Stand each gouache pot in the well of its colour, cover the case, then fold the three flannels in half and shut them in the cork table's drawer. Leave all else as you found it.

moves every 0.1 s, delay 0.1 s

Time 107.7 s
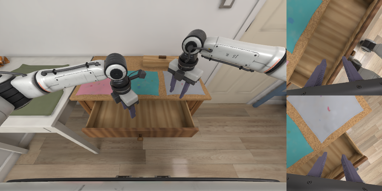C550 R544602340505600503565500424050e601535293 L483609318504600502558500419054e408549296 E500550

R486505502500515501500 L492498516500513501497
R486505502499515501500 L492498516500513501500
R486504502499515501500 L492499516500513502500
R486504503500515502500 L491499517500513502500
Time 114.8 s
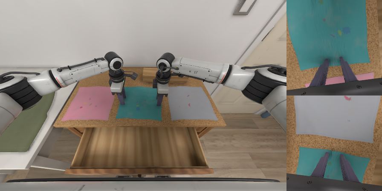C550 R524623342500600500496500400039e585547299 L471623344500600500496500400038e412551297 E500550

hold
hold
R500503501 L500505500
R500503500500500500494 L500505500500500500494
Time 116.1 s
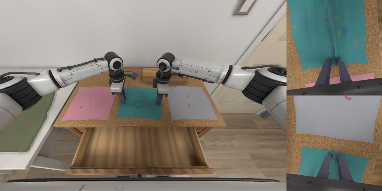C550 R524623342500600500496500400016e585547299 L471623344500600500496500400017e412551297 E500550

hold
hold
R501505500499500500494 L499505500500500500494
hold
L499505501
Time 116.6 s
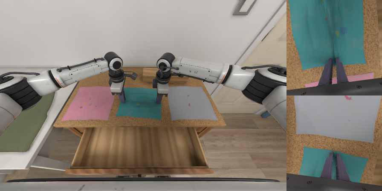C550 R524623342500600500496500400011e585547299 L471623344500600500496500400011e412552297 E500550

hold
R501505499500500500497 L499505501500500500496
hold
L499505502500500500500
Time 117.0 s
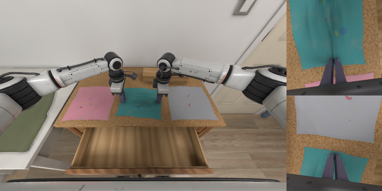C550 R524623342499600501496501400006e586547299 L471623344500600500496500400007e412552297 E500550

hold
R501506499499501499495
hold
L499504502
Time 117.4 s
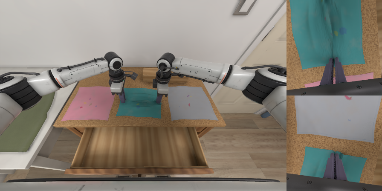C550 R524623343500600501496501400002e585547299 L471623344500600500496500400007e412552297 E500550

R501506499499500500500
L499505502
R501505499
hold
hold
hold
hold
hold
hold
hold
L499504502
R501506499
L499505502
R501505499
hold
hold
hold
hold
hold
hold
R501506499
hold
R501505499
hold
hold
L499504502
hold
L499505502
hold
R501506499
hold
hold
R501505499
hold
hold
hold
hold
hold
R501506499
hold
R501505499
hold
hold
hold
L499504502
R501506499
L499505502
R501505499
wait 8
L499505502500500500497
hold
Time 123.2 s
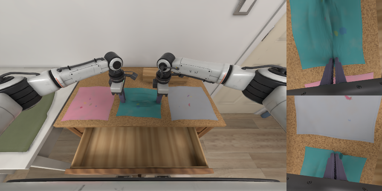C550 R524623343500600501496501400002e585547299 L471623344500600500495500400006e412552297 E500550

hold
hold
hold
L499505502501500500497
hold
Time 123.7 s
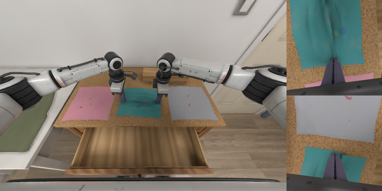C550 R524623343500600501496501400002e585547299 L471623344500600500495500400002e412552297 E500550

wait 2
R501504499 L499503502
R501502499 L499501502
R501497499 L499496502500499500500
R501491499499500499500 L499491502
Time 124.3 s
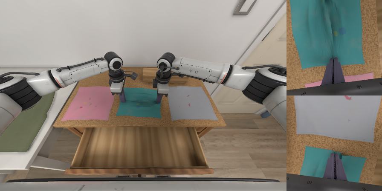C550 R524622342500600500496500400002e586546299 L471622344500600500496500400002e412551297 E500550

R501485499 L499485501
R500482500499499500500 L499482500
R500481500 L499481499500499501500
R501481499 L500480499
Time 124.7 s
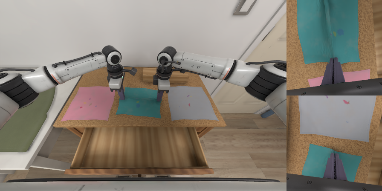C550 R524615342500600499497499400002e586543299 L471614344500600500497500400002e411548297 E500550

R501480499 L500480499
R501480498 L500480498
R501480498 L500480497
R501481497500499499500 L501481496499499500500
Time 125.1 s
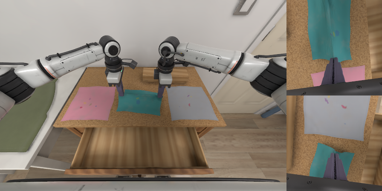C550 R524606341500600499497499400002e587539299 L471605343500600500497500400002e411544298 E500550

R501482496 L501482495
R502482496 L501482494
R503483494 L502484493
R503484492500499500500 L503485491
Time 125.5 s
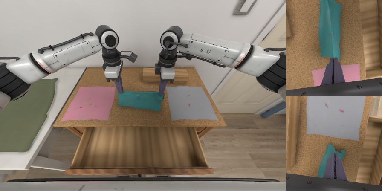C550 R525598339501600499498499400002e588535299 L472598341500600500498500400002e411541298 E500550

R504488492 L503487491500499500500
R504490492 L503490492e498492500
R502493494 L502494494
R501496497 L501497496
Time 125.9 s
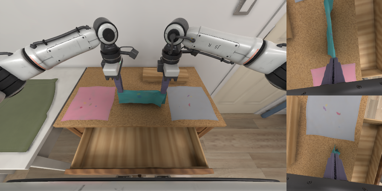C550 R526593336500600500499500400002e591533298 L473593337500600500499500400002e410538298 E500550

R501499499 L500499498
hold
hold
hold
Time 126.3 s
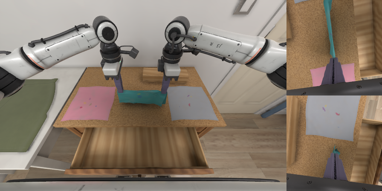C550 R527593335500600499498499400002e591533298 L473592337500600500499500400002e410538298 E500550

hold
hold
hold
hold
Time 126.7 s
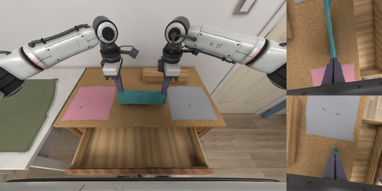C550 R527593335500600499498499400002e591533298 L473592337500600500499500400002e410538298 E500550

hold
hold
hold
hold
